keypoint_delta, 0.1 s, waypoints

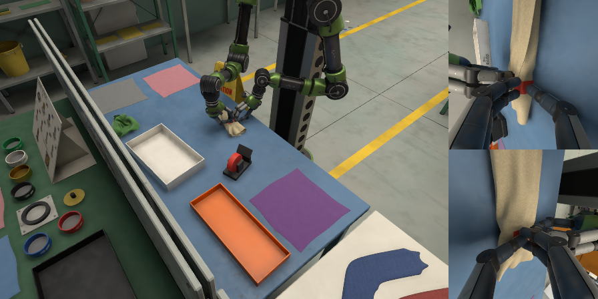R -3 906 1075, 56 80 23, 64 -58 50, 0, tips 0 -2 143, 12 3 146, -12 3 146. L 35 917 1096, -70 57 -43, 49 82 30, 8, tips 0 13 145, 12 -12 146, -12 -12 146. Base. Camera 944, -2 72 69, 100 3 0

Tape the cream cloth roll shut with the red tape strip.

R499495503500501498500501498t500506497i500493497m500493497 L509482498503507501494492496t500505500i500495500m500495501 B500500500
